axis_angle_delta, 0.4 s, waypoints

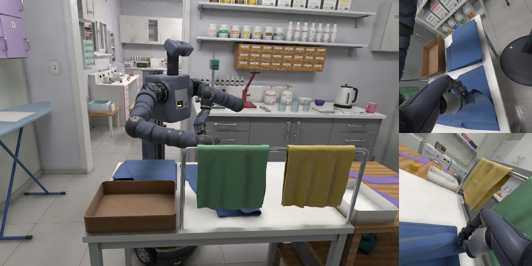R 689 -387 112, 24 11 -96, 95 16 26, 0, tips 16 31 124, 22 46 124, 6 45 125, -12 47 122, -28 49 109. L 364 -114 186, 33 25 -91, 34 87 36, 0, tips 15 -55 121, 21 -69 126, 4 -71 125, -13 -63 121, -28 -66 109. Base. Camera 1009 -1235 614, -49 81 -31, 85 53 4

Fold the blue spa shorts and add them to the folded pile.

right position: -1.1 -1.3 -2.2; rotation: 0.75 -0.66 0.04 1.6; thumb: 0.3 2.9 -1.2; index: -0.3 -1.5 -0.8; middle: -0.1 -0.7 -0.4; ring: 0.0 0.0 0.0; little: 0.0 0.0 0.0
left position: -2.2 -2.0 -3.8; rotation: 0.61 -0.79 -0.07 2.4; thumb: 0.3 -2.0 -1.1; index: -0.1 1.7 -0.5; middle: 0.0 0.9 -0.3; ring: 0.0 -0.3 0.1; little: 0.0 0.0 0.0
base: 0.0 0.0 0.0
